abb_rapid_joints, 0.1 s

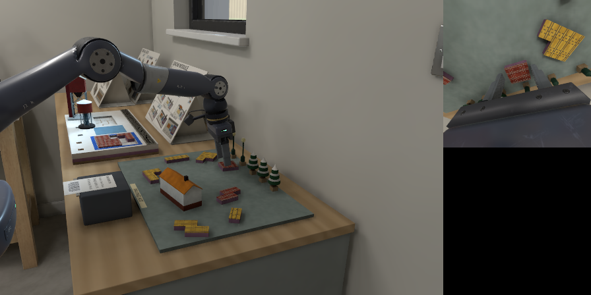R joints -12 74 27 -3 70 18, 748 130 44, 16 -2 -99, 10 99 -1, 59. Torso joints 512. Base. Camera 317 -851 452, 37 87 -33, 92 -39 1
MoveAbsJ [-11.6,73.6,27.4,-3.2,70.3,18.3], vmax, fine, tool0;
g_MoveTo 59.5;
Set_torso [511.7];
Set_base [0.0,0.0,0.0];

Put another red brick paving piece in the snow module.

MoveAbsJ [-11.6,74.3,27.5,-3.2,69.3,18.3], vmax, fine, tool0;
Set_base [0.1,0.1,0.0];
